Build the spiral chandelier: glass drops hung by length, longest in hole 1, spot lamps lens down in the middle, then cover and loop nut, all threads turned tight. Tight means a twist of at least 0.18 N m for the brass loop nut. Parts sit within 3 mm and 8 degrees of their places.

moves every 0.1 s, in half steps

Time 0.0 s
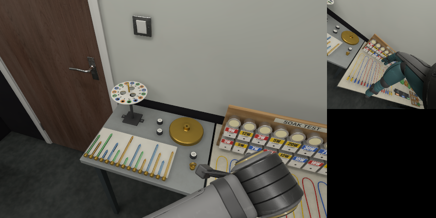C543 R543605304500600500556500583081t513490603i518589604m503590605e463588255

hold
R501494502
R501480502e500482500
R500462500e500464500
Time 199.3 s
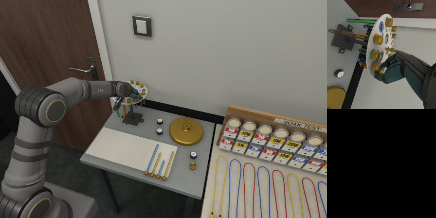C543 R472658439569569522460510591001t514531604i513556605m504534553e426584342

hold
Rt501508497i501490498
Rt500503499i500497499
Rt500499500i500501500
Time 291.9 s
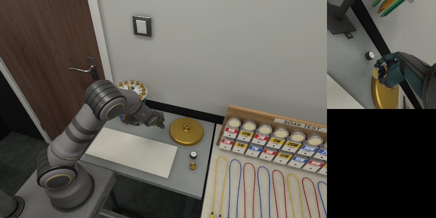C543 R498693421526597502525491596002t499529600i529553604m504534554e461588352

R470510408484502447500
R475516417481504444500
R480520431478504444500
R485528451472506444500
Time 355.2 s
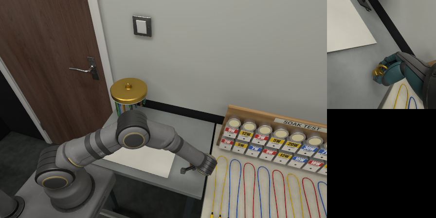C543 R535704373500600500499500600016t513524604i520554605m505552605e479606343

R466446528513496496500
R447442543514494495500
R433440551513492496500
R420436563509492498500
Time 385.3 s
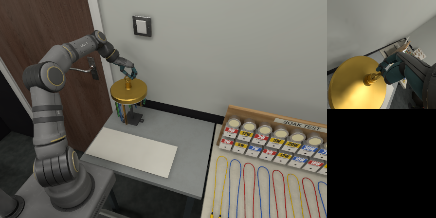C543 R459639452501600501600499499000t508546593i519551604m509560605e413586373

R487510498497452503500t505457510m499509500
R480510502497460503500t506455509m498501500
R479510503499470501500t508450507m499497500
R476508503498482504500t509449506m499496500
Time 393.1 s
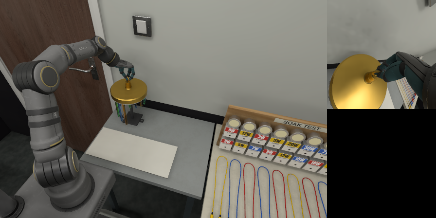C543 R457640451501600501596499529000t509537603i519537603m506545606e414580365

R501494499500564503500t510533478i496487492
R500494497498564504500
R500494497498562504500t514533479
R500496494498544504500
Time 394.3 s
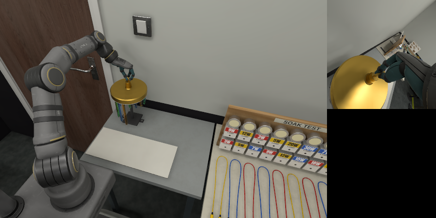C543 R458640452504600502598497483000t504537602i518535602m507548606e411589376

R500498497497494506500t515522490i498494497m496482490
R500496497494476508500t503504499i500499500m499497499
R499496496494456508500t500499500i500501500m500501500
R500496494496436504500t500499500i499501499m500502500
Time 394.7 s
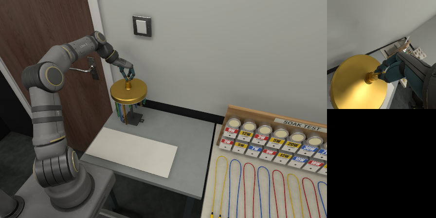C543 R457640452501600500600499500000t504535603i519538603m508548607e412587374

R500496494499426501500t500499500i499502500m500502500
R500498497499424501500t500498500i500501499m500503500
R501498499499434501500t502492500i501509500m500507499
R501496499500450500500t506483501i500518501m499510499
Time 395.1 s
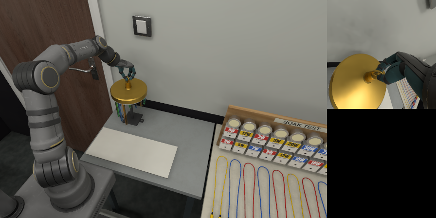C543 R457640451500600500590500543006t506530603i520544603m508554606e415579364

R501492499501468501500t507481501i500524500m498511499
R501488499t505488501i500516501
R501482501t503495501i500507501
R501476501
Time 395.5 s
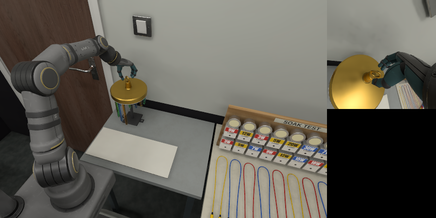C543 R457637451500600500585500552035t512516604i520563605m506563605e417577360

R501472499500500500500
R503470497
R503470497
R503476497
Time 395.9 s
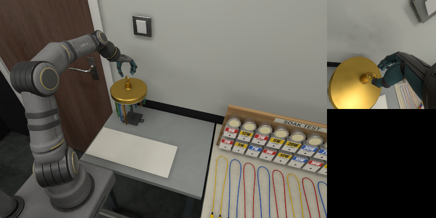C543 R457632451500600500585500552035t512516605i519563605m506563605e417576359

R503484497
R504490499
hold
hold
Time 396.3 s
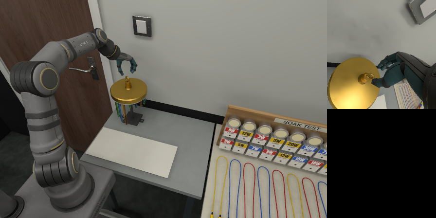C543 R458631451500600500586500552035t512516605i519563605m506563605e418576359

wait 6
R500502500
hold
hold
hold
R500492494500490500500t500499500i501501500m500501500
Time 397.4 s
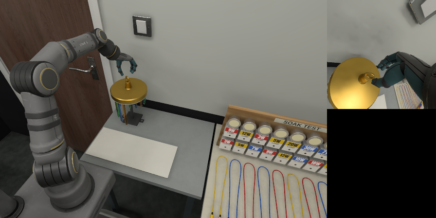C543 R457631451500600500585500552035t512516605i519563605m506563605e418576359

R498484486500476500500t500493500i501507500m500507500
R494474470500462500500t501488500i500512500m500512500
R488468454500452500500
R483468437500448500500t500493500
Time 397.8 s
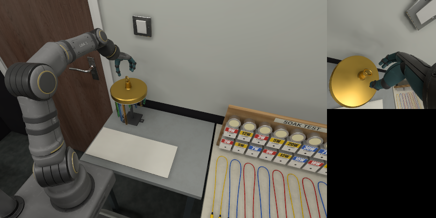C543 R456627446500600500574500568054t513506605i520573605m506573605e420573350

R480468426500446500500
R476472416500448500500
R475476411499450501500
R476480416499458501500
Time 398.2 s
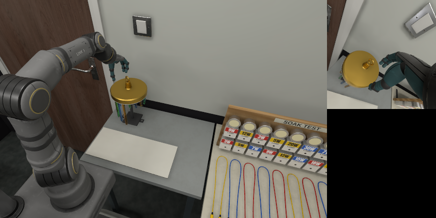C543 R452622432501600501548499588060t512503605i520575605m506575605e425570331

R477486426499466501500
R484490441499474501500
R488494457499482501500
R493496474499490501500
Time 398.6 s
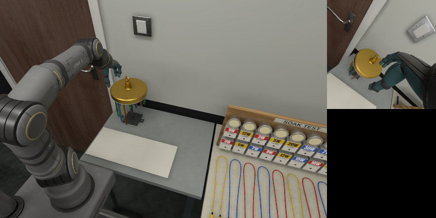C543 R449620420500600501531499595060t512503605i520575605m506575605e429571317

R496498487499494501500
hold
hold
hold
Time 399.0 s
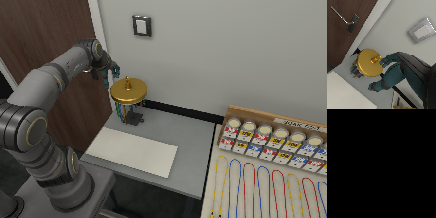C543 R448620418500600500529500596060t512503605i520575605m506575605e429572315

hold
hold
hold
hold
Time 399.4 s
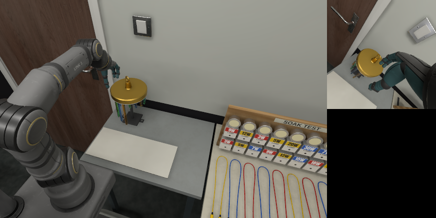C543 R448620418500600500529500596060t512503605i520575605m506575605e429572315

hold
hold
hold
hold
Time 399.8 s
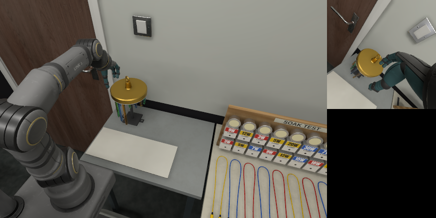C543 R448620418500600500529500596060t512503605i520575605m506575605e429572315

done
